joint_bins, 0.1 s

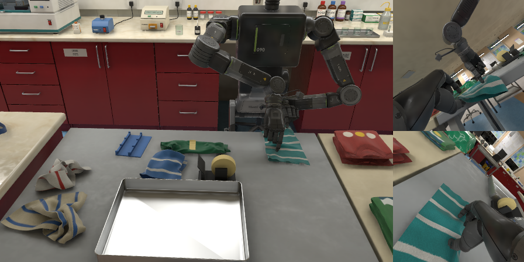R joints 92 15 -116 104 43 -71 107, 465 -4 815, 0 0 -100, 100 0 0, 38, tips 15 10 124, 15 83 125, 6 44 73, -9 40 64, -21 39 59. L joints 27 30 -101 113 -79 -98 99, 333 62 815, 88 0 -47, -47 0 -88, 5, tips 15 -32 125, 16 -61 126, 7 -44 74, -10 -40 66, -21 -39 59. Torso joints 277. Base. Camera 1579 -262 1520, -86 -4 -51, -5 100 0

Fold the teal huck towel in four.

128 128 128 128 128 128 128 96 128 128 128 128 128 128 128 128 128 128 128 128 128 128 128 128 127 128 127 128 128 127 15 128 128 128 128 128 128 128 128 128 128 128 128 128 128 128 128 128 128 128
